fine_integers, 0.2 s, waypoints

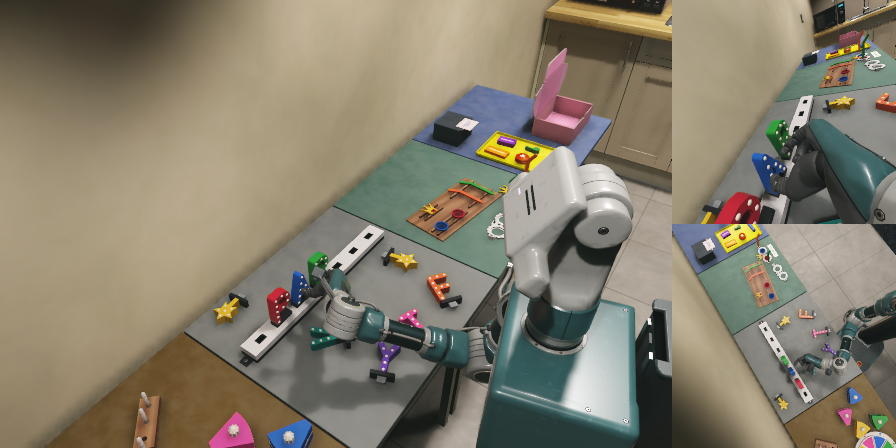R 547 -291 108, 82 -19 -54, -24 -97 -1, 18, tips 15 23 124, 15 70 126, 6 43 74, -10 41 66, -21 39 59. Base. Camera 125 501 1045, 31 -70 -64, -93 -38 -4
54732,-29122,10830,26505,-3236,14439,1830,1481,2317,12435,1522,6979,12560,649,4314,7380,-989,4062,6556,-2105,3942,5937,0,0,0

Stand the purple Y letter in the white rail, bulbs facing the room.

51997,-28561,12006,28689,69,13279,1407,1470,2466,12434,1523,6903,12466,650,4314,7480,-989,4062,6656,-2146,3938,5866,-9,9,6
